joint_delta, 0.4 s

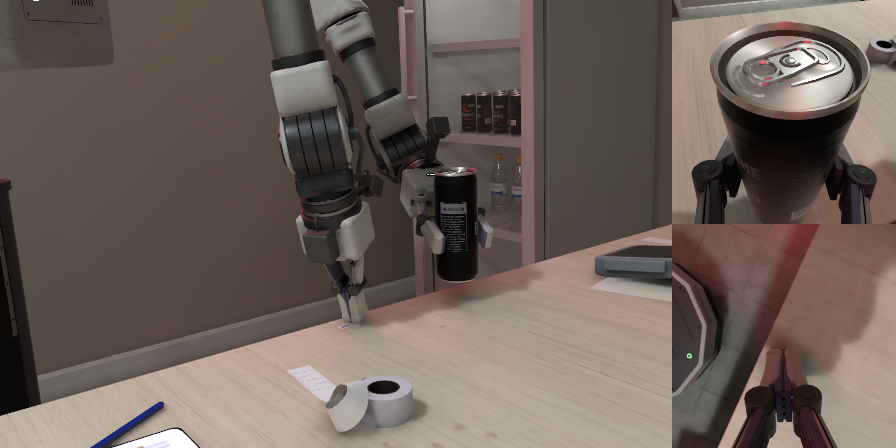R joints 99 -7 90 -95 16 31, 541 -145 17, 9 27 -96, 95 -31 0, 0. L joints 84 -14 60 116 -53 23, 666 -73 85, 38 -84 -38, -91 -41 0, 50. Torso joints 773. Camera 705 -997 311, -20 96 -21, 98 19 -6

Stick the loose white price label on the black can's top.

R478502477511514484500 L500501496496501506492 T499
